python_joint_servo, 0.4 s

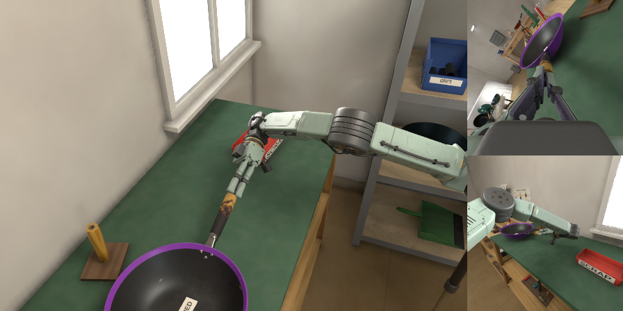R joints -23 115 130 78 108 111 97, 827 169 127, 0 95 -30, 67 -22 -71, 3. Torso joints 602. Base. Camera 508 853 845, 33 -72 -62, -92 -39 -4
arm.servo_j([-0.398, 2.011, 2.262, 1.365, 1.886, 1.930, 1.696])
arm.gripper.move(0.003)
torso.move(0.602)
base.move(0.000, 0.000, 0.000)

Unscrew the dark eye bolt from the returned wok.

arm.servo_j([-0.430, 1.973, 2.188, 1.361, 1.950, 1.975, 0.781])
arm.gripper.move(0.000)
